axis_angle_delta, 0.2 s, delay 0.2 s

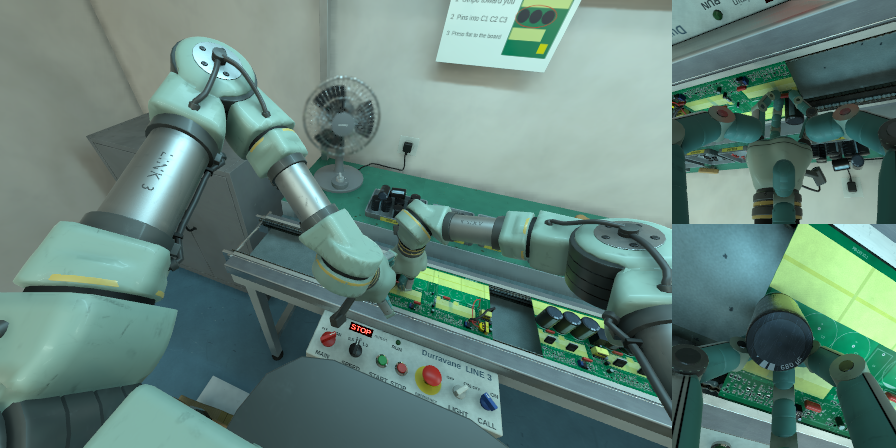R 546 48 88, 9 -2 -100, -2 -100 2, 11, tips 0 -24 146, 6 3 146, -8 4 147. L 429 95 206, 51 -17 -85, -12 96 -26, 36, tips 0 26 133, 23 -13 132, -22 -13 133. Base. Head 22 42. Camera 104 75 669, 68 26 -68, 38 -93 3

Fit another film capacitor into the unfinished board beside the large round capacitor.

right position: 0.0 -0.1 0.1; rotation: 0.04 0.07 1.00 1.1; gripper: 0.1; thumb: 0.0 0.9 -0.3; index: -0.6 -0.8 -0.5; middle: 0.6 -0.4 -0.3
left position: 0.0 0.0 0.0; gripper: 3.6; thumb: 0.0 0.0 0.0; index: 0.0 0.0 0.0; middle: 0.0 0.0 0.0
base: 0.0 0.0 0.0
head: -0.1 0.0
